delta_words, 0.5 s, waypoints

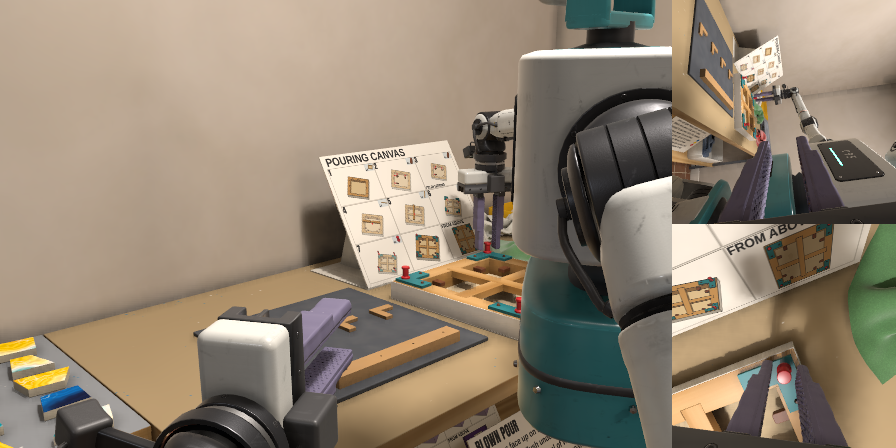R 327 392 1469, 0 100 1, 98 0 19, 28. L -7 207 505, 32 0 95, -1 -100 0, 30. Base. Camera 458, 0 23 97, 100 2 0

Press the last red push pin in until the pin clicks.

R left 6 up 64 near 26 tipaway 0 L away 1 tipaway 0 B500500500
